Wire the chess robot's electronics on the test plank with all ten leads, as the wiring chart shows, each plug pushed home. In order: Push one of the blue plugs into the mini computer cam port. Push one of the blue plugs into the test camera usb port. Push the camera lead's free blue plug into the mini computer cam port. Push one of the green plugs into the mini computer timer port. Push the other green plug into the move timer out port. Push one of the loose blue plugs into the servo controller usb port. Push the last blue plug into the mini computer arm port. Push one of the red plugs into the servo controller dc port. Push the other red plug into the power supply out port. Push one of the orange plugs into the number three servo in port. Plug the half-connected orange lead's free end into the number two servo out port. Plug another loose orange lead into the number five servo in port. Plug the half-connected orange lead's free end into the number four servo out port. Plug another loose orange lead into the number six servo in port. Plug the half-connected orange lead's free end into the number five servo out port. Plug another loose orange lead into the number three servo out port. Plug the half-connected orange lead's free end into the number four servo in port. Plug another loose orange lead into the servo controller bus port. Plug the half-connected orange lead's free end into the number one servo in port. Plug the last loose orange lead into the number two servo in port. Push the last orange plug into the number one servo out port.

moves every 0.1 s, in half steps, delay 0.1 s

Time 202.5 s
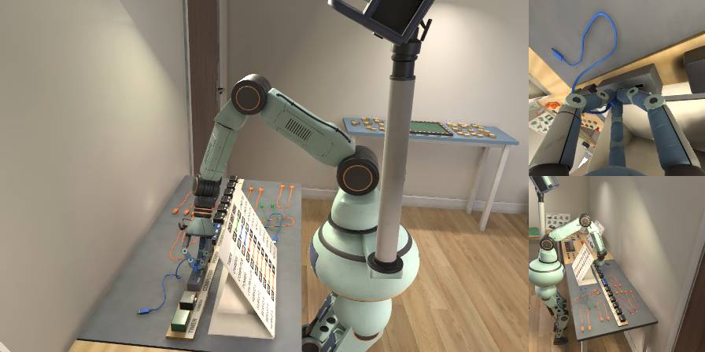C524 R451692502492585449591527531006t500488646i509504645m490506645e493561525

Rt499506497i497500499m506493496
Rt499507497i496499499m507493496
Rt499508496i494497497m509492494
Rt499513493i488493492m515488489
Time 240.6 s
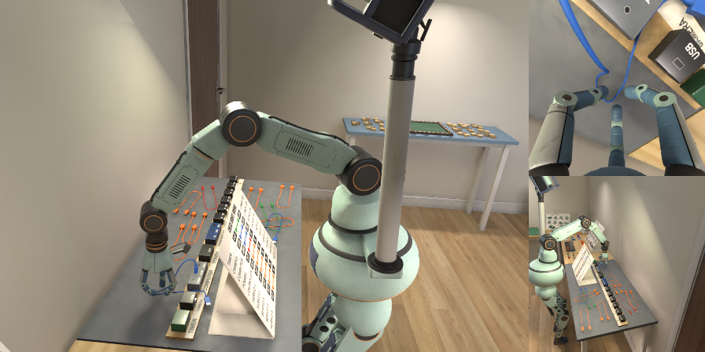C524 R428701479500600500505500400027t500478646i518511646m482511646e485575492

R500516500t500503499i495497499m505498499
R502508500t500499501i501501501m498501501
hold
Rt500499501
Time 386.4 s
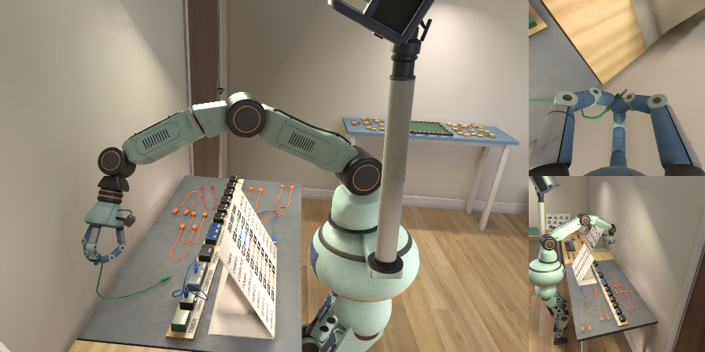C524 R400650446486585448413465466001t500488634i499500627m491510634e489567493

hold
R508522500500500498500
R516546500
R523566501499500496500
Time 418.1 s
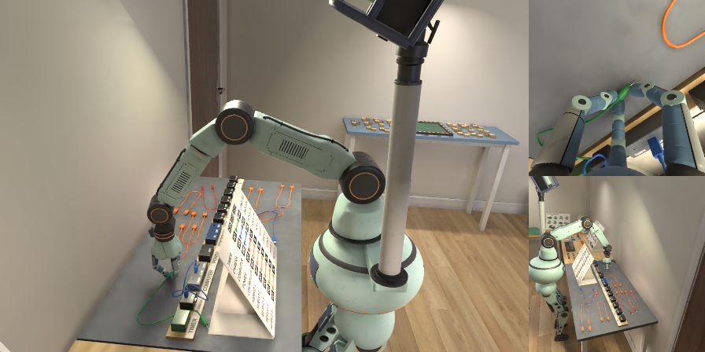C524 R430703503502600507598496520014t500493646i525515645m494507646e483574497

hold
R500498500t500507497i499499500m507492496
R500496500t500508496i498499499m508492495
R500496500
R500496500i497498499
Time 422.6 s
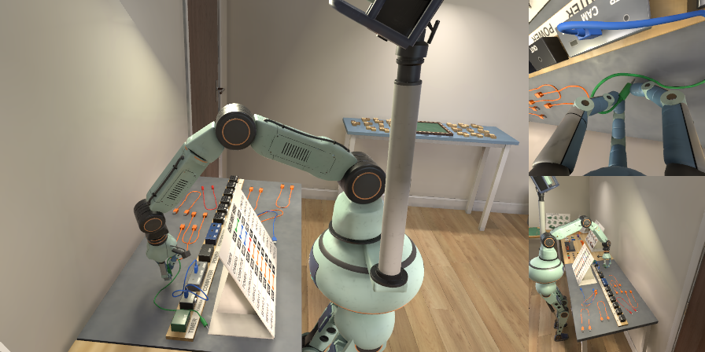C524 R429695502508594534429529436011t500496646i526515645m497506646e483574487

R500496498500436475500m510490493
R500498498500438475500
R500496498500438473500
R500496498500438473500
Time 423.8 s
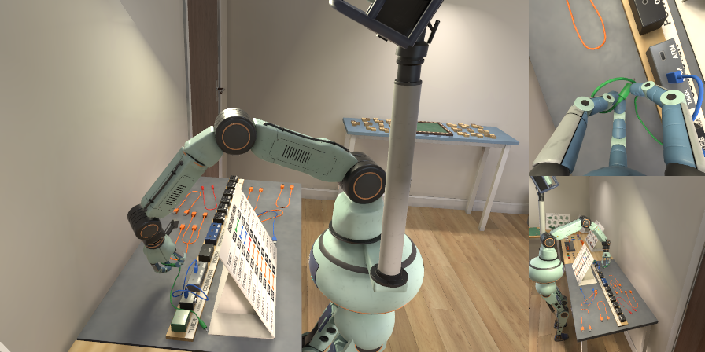C524 R429693501510589544568526432012t500496646i526515646m497506646e483576483

R500498500499440467500
R500498498499440467500
R500496498497442468500
R500496498496442466500
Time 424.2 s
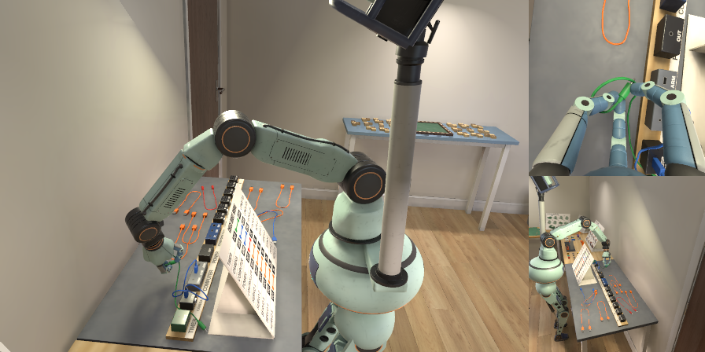C524 R429692501511587548595505469012t500496646i526515646m497506646e483577481

R500496498498440466500
R500498498498440466500
R499496496497448470500
R497492495499478488500
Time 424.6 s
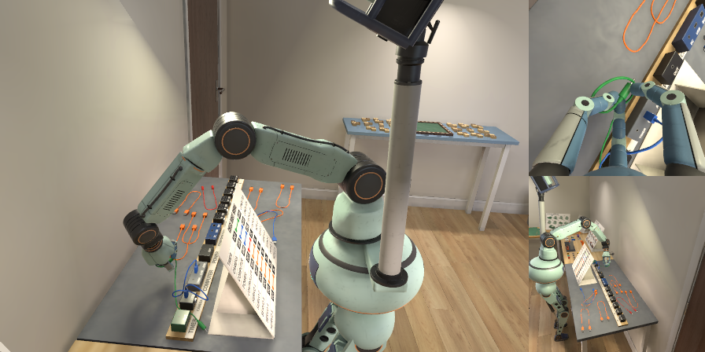C524 R429691500511585551597480512012t500496646i526515646m497506646e483578480

R497488495502510508500
R496484491504536524500
R495484489506550534500
R495484487505556538500
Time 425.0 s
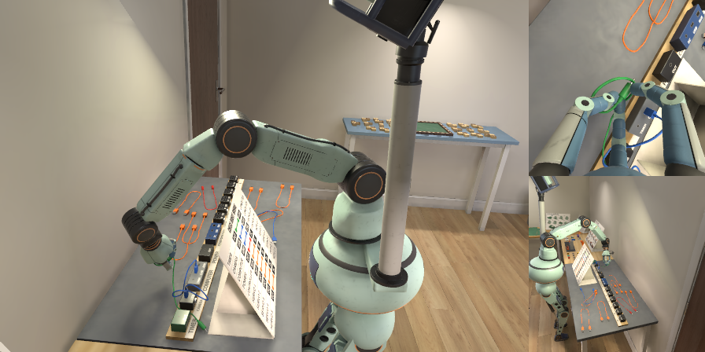C524 R428688499510585551599494491012t500496646i526515646m497506646e484576479

R495484487505556538500
R493484487504556536500
R493486487504556536500
R492484485502558536500
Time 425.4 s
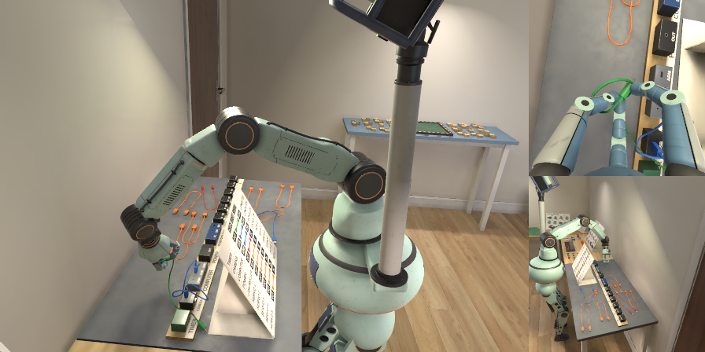C524 R427685496507586550584522451012t500496646i526515646m497506646e485573478

R495484487502556536500
R495484487502558536500
R495486487502558536500
R493484487500558537500
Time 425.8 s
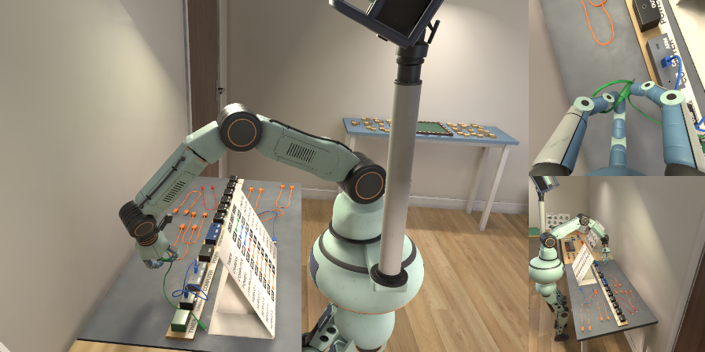C524 R425682493504587549547542422012t500496646i527515646m497506646e486571477

R493484487500558535500
R492484485500558535500
R492486485500556535500
R495484487500558535500
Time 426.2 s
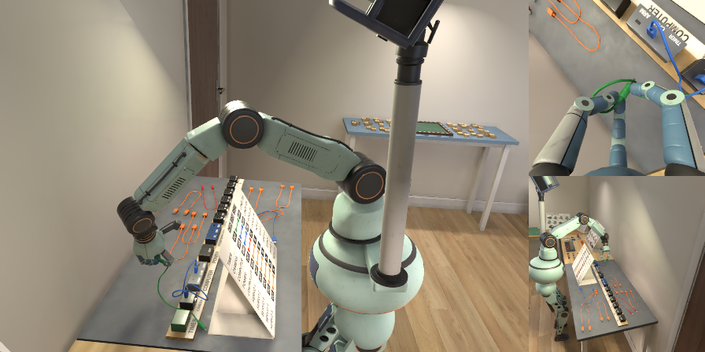C524 R424678489502588548498548412012t500496646i527515646m497506646e487568476

R495484487500558535500
R493484487498558535500
R493486487498558535500
R495486487498558533500
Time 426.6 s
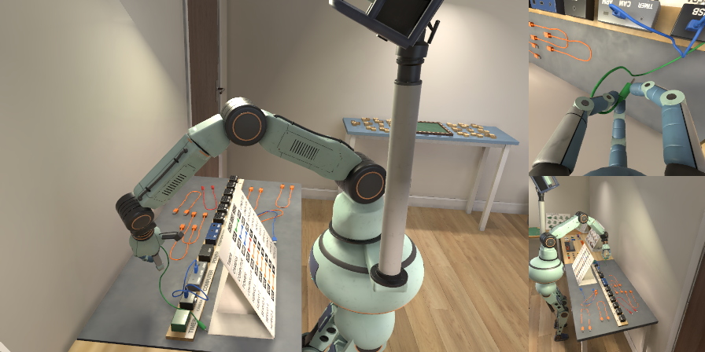C524 R422675487499589547449540424012t500496646i527515646m497506646e489566475

R495484487498558533500
R493484487498558533500
R493486487496558534500
R492486485496560534500
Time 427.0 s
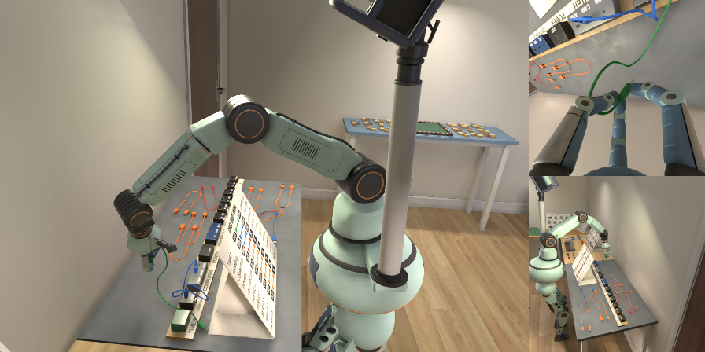C524 R421672484496589545414520454012t500496646i527515646m497506646e490565474

R494484485496560534500
R495484487496558534500
R493484487494558534500
R493486487493558532500
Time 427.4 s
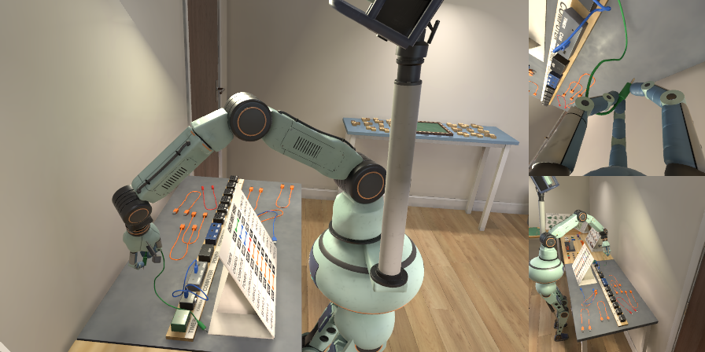C524 R419668481494590544400495496012t500496646i527515646m497506646e491563474

R495486487495556530500
R498492492496534519500
R500496498497512507500
hold
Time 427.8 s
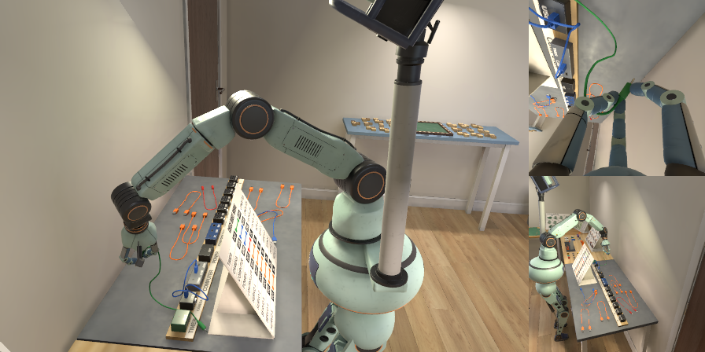C524 R419666479492590543405481523012t500496646i527515646m497506646e492562473

hold
hold
R496494493497524513500
R493488487494550528500
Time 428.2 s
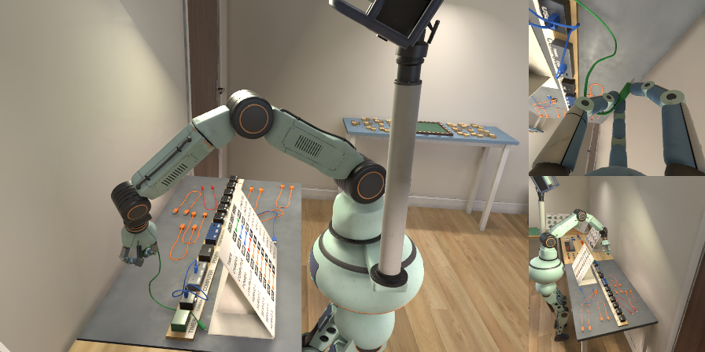C524 R418666478492590543407478530012t500496646i527515646m497506646e492561473

R493484487493560532500
R495484487493560530500
R495484487491560531500
R493484487491558533500
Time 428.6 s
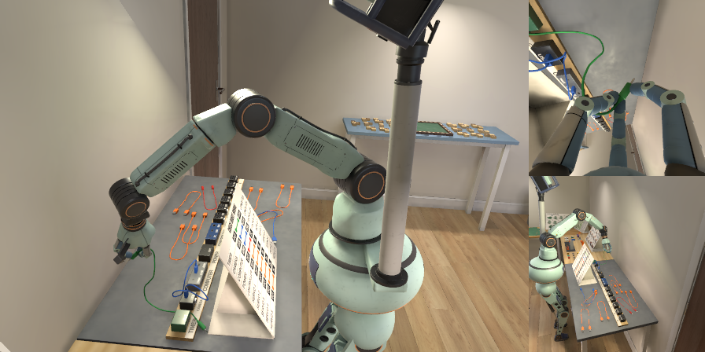C524 R417662475490590542437462568012t500496646i527515646m497506646e493560472

R493486487491558531500
R494486485491560531500
R492484485491560531500
R493484487489558531500
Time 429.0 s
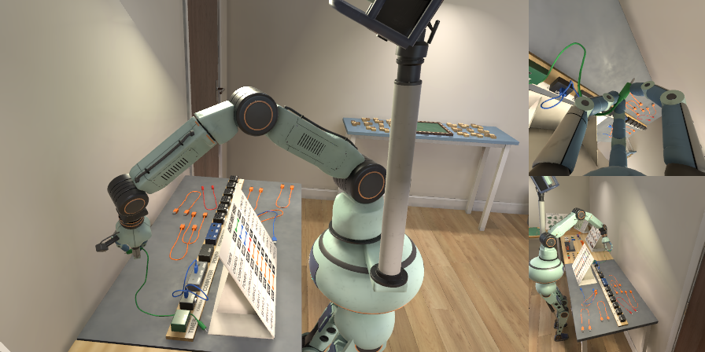C524 R415659472487590541483457589012t500496646i527515646m497506646e494559471

R495484487488558529500
R495484487488560529500
R493486487488560529500
R493486487488558529500
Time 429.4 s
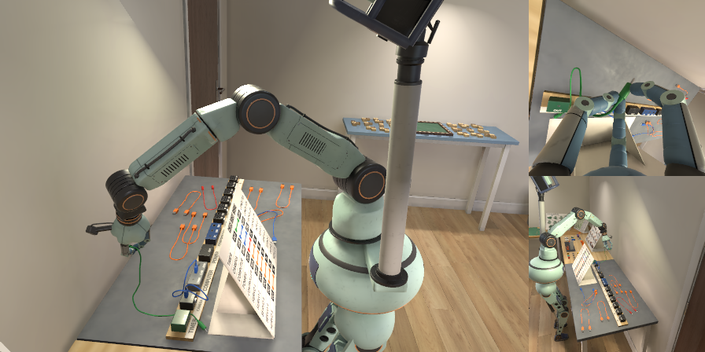C524 R414656470484591539532467589012t500496646i527515646m497506646e495558471

R495488489489548523500
R498492492491536516500
R499496496496520509500
hold
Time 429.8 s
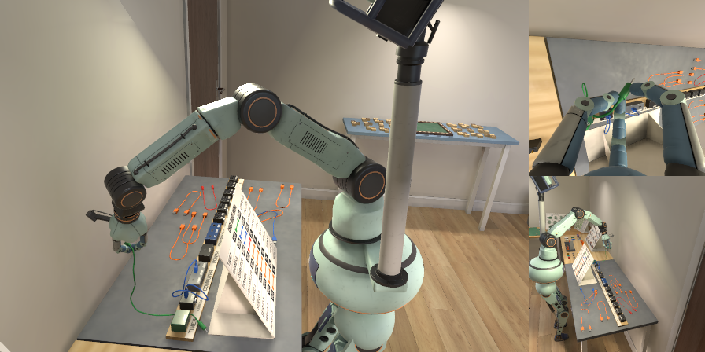C524 R413654468483591538559479578012t500496646i527515646m497506646e496557470

hold
R499484496500498500500
R500468492500496500500
R502454489500494500500
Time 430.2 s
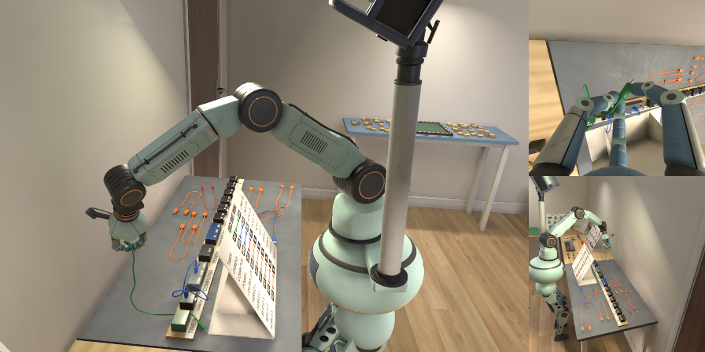C524 R413650467482591538559479578012t500496646i527515646m497506646e497555470

R504448489500492500500
R504444489500492500500
R504444489500494500500
R506444490500494500500
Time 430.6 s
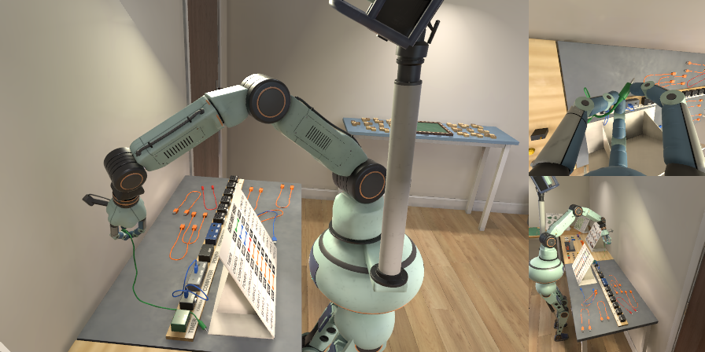C524 R414638464480591537554479581012t500496646i527515646m497506646e501550471

R510446491500492500500
R513444493500492500500
R515444494500492498500
R515444494500492498500
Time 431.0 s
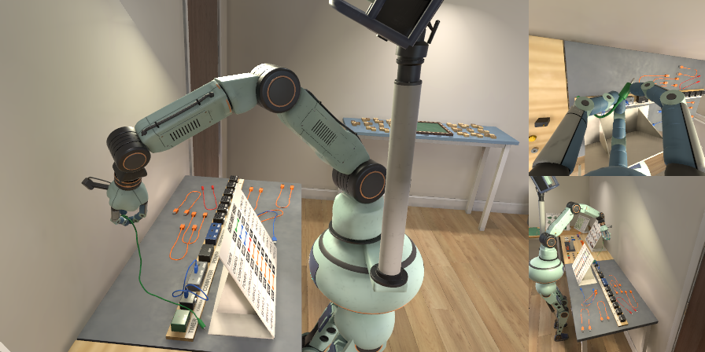C524 R417626463478591535549479585012t500496646i527515646m497506646e507544472

R516446496502494500500
R516456498502496500500
R512468497500496500500
R506482499
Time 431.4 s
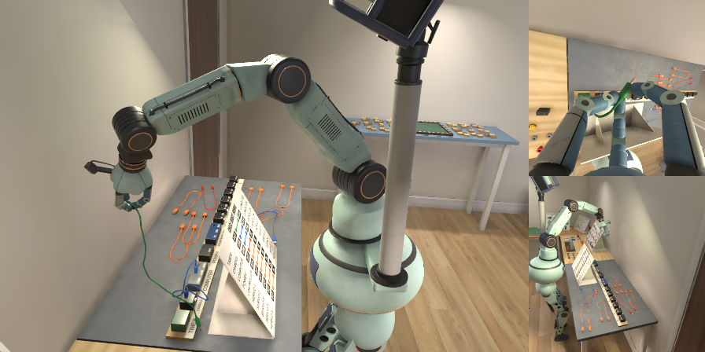C524 R420617462476591535546479586012t500496646i527515646m497506646e512539473

hold
hold
hold
hold
